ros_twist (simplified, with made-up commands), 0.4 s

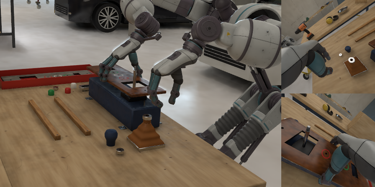R 673 156 141, 0 3 -100, 98 18 1, 119, tips 22 -21 146, 30 143 144, 6 143 146. L 654 596 198, 0 0 -100, -98 -19 0, 32, tips 22 -32 153, 30 -84 155, 5 -84 154. Base. Camera 1107 1713 606, -30 -90 -31, -95 30 6

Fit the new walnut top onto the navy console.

right_twist: {linear: {x: -0.001, y: -0.001, z: -0.022}, angular: {x: 0.00, y: 0.00, z: 0.00}}
right_gripper: {position: 0.119}
right_thumb: {thumb_x: 0.000, thumb_y: 0.000, thumb_z: 0.000}
right_index: {index_x: 0.000, index_y: 0.000, index_z: 0.000}
right_middle: {middle_x: 0.000, middle_y: 0.000, middle_z: 0.000}
left_twist: {linear: {x: 0.000, y: 0.000, z: 0.000}, angular: {x: 0.00, y: 0.00, z: 0.00}}
left_gripper: {position: 0.033}
left_thumb: {thumb_x: 0.000, thumb_y: 0.000, thumb_z: 0.000}
left_index: {index_x: 0.000, index_y: 0.000, index_z: 0.000}
left_middle: {middle_x: 0.000, middle_y: 0.000, middle_z: 0.000}
cmd_vel: {linear: {x: 0.000, y: 0.000}, angular: {z: 0.000}}
